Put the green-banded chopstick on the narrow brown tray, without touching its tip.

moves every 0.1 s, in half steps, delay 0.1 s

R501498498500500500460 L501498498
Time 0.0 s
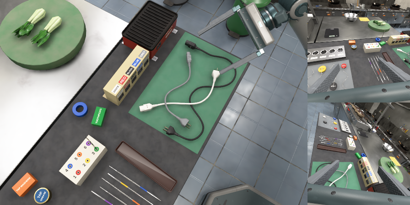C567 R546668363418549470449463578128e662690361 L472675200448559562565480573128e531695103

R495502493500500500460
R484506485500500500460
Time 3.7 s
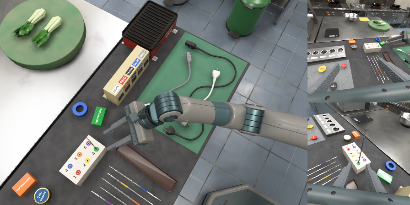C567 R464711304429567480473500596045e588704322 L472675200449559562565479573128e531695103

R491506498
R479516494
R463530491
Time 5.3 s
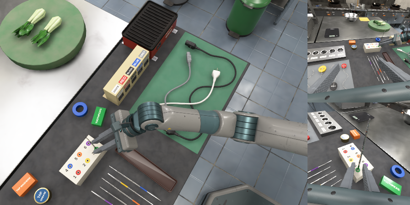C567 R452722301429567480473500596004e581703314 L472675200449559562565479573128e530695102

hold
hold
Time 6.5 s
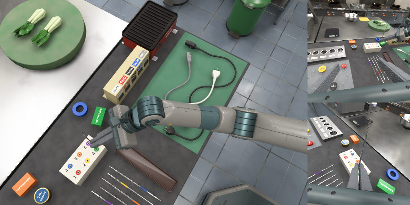C567 R452707301429567480474500596004e577697318 L472675200449559562565479573128e530695102

R520456498536480506500e498480519
R530468498552470508500e506484528
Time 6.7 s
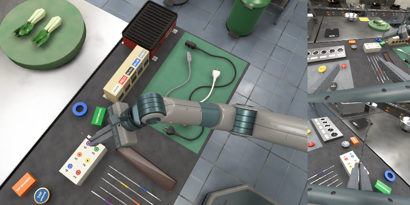C567 R453703301429568482470494595004e577695319 L472675200449559562565479573128e531695103

R542480498568462508500
R552488495577456505500
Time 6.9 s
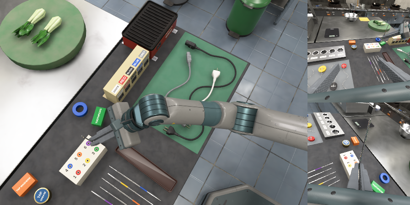C567 R455700300428568487462477590004e578694322 L472675200449559563565479573128e531695103

R560492492583452502500
R567494489584450497500
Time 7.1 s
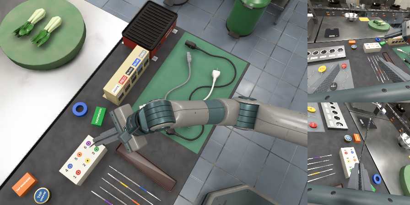C567 R459700300428569494452456576004e580692327 L472675200449559563565479573128e531695103

R570498489583448492500
R570502489581448488500
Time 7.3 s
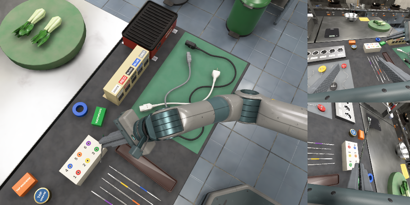C567 R465699299429570502442440555004e582689332 L472675200449559562565479573128e531695103

R570514489579448484500
R568526488577448480500e498458532
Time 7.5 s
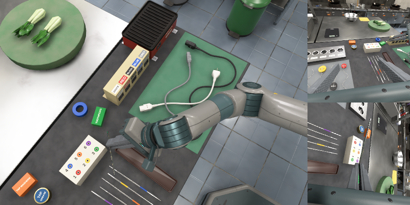C567 R471700298431572509433432529004e582685336 L472675200449559562565479573128e531695103

R566540488575446475500e494462523
R558554487575446473500
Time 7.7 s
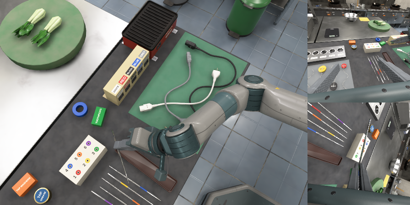C567 R476702297433573515426432502004e582682339 L472675200449559562565479573128e531695103

R553570488573446469500
R547582489571446465500
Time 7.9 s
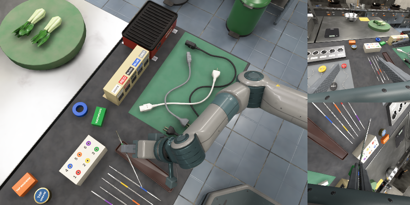C567 R481707295436574521423441475004e581679340 L472675200449559562565479573128e530695102

R539590490567446464500
R532594492561448462500
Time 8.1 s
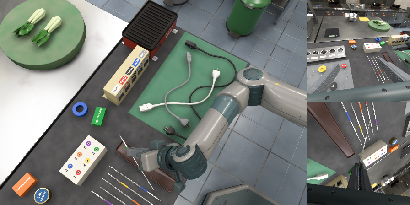C567 R485715294440575527424457451004e579676340 L472675200449559562565479573128e530695103

R525588494551454464500
R519576495543460468500
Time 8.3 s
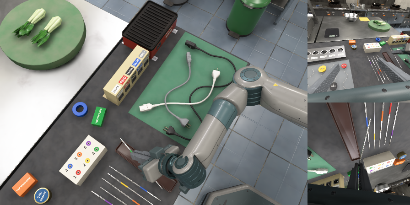C567 R487723294444576533429477434004e577674338 L472675200449559562565479573128e530695103

R514556496530470475500e482500478
R510536497518480484500e488502483
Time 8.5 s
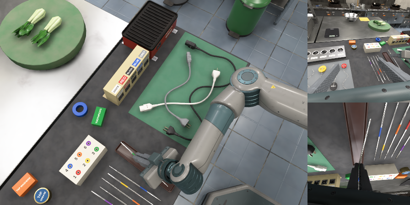C567 R489730293448577536436492424004e575674336 L472675200449559562565479573128e530695103

R506518499509490492500
R503506500
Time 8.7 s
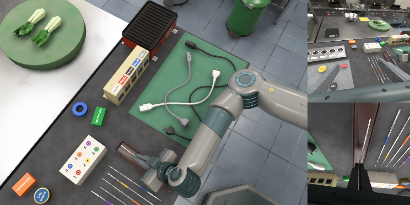C567 R489733293449578537440499420004e575674336 L472675200449559562565479573128e531695103

L504498501
hold
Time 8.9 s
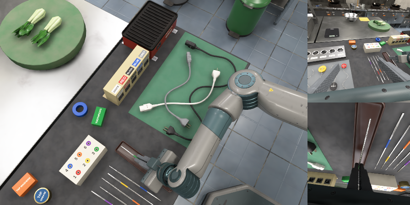C567 R489733293450578537441500419004e575674335 L472675200449559562565479573128e531695103

hold
R503504500
R503510500
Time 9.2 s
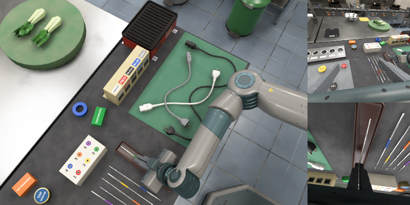C567 R489733293449578537441500419004e575674335 L472675200449559562565479573128e531695103

R503520500
R502526501
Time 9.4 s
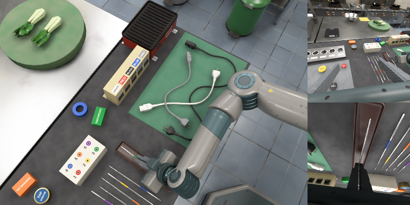C567 R489735293450578537441500420004e575674335 L472675200449559562565479573128e531695103

R503528500
R503526500499500502500
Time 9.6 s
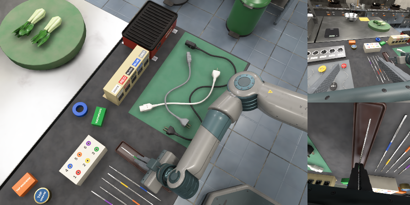C567 R489737293450578537441500419004e575675335 L472675200449559562565479573128e531695103

R503518500
R503512502
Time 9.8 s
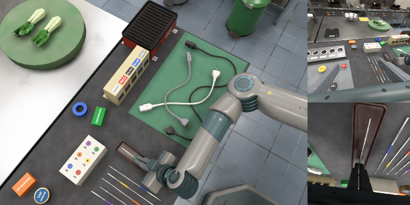C567 R489740293449578537441500420004e575677334 L472675200449559562565479573128e531695103

hold
hold
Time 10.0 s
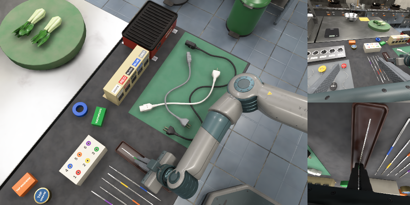C567 R489741293449578537441500420004e576678334 L472675200449559562565479573128e531695103

hold
hold
R503498500500500500510
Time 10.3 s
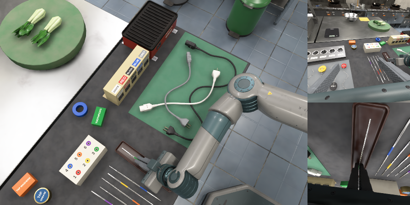C567 R489741293449578537441500420004e576678334 L472675200449559562565479573128e531695103

hold
hold
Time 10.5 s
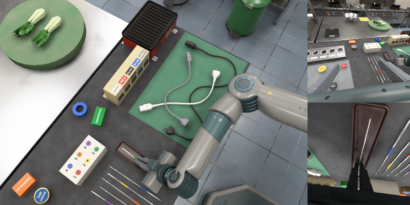C567 R489741293449578537441500420014e576678334 L472675200449559562565479573128e531695103

hold
R502492501
R502480501
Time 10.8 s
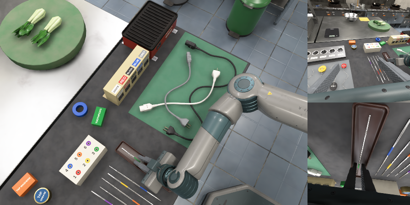C567 R489741293449578537441500420014e576678334 L472675200449559562565479573128e531695103

R503464500
R503446500
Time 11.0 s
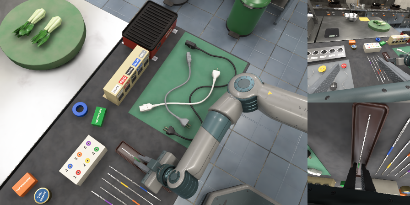C567 R489739293449578537441500420014e575676335 L472675200449559562565479573128e531695103

R502448501
R502464501
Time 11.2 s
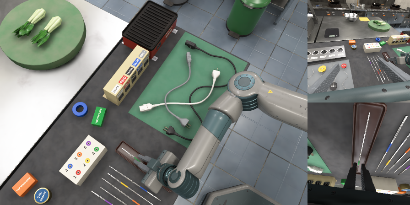C567 R489736293449578537441500419014e575675335 L472675200449559562565479573128e531695103

hold
hold
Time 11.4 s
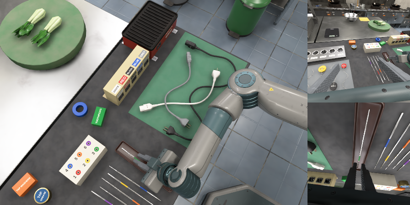C567 R489732293449578537441499419014e574673336 L472675200449559562565479573128e531695103

R503498500
hold
hold
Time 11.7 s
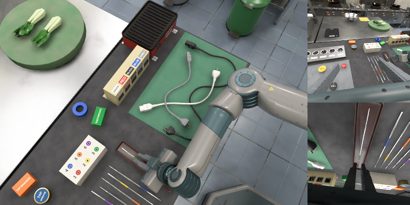C567 R489732293449578537441500420014e574673336 L472675200449559562565479573128e531695103

hold
R506474499500500500540
R507446498500500500540
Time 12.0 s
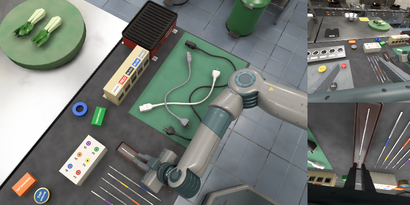C567 R489732293449578537441500420014e574673336 L472675200449559562565479573128e531695103

R512418494500500500540e481442511
R517408488500500500540e477428510
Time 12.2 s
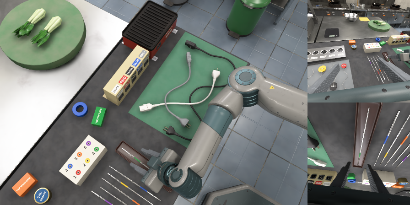C567 R490725292449578537441500419062e573668337 L472675200449559562565479573128e531695103

R519418489500500500540e479434507
R516440490500500500537e485444506
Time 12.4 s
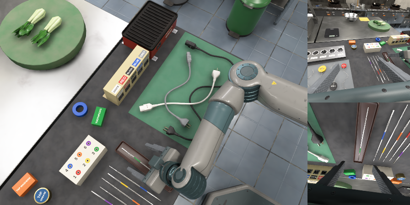C567 R491719292449578537441500419101e572665338 L472675200449559562565479573128e531695103

R511468496e490464503
hold
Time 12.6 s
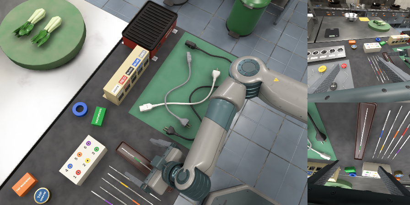C567 R492713291449578537441500419128e570658339 L472675200449559562565479573128e531695103

hold
hold
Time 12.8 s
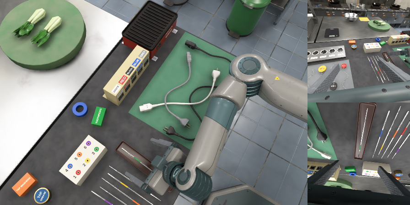C567 R492713291449578537441500419128e570657339 L472675200449559562565479573128e531695103

hold
hold
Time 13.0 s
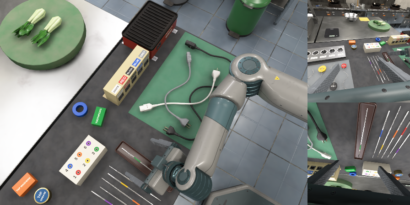C567 R492713291449578537441500419128e570657339 L472675200449559562565479573128e531695103

hold
hold
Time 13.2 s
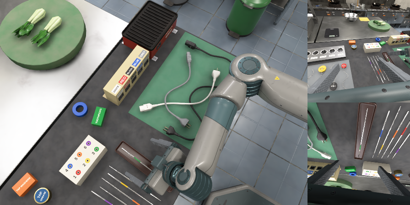C567 R492713291449578537441500419128e570657339 L472675200449559562565479573128e531695103

hold
hold
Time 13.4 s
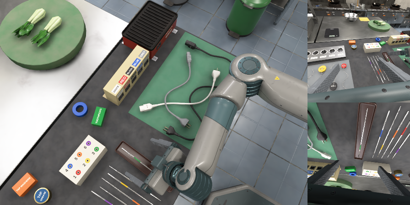C567 R492713291449578537441500419128e570657339 L472675200449559562565479573128e531695103

hold
hold
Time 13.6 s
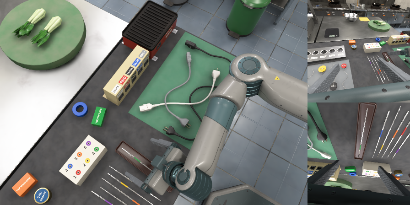C567 R492713291449578537441500419128e570657339 L472675200449559562565479573128e531695103

done
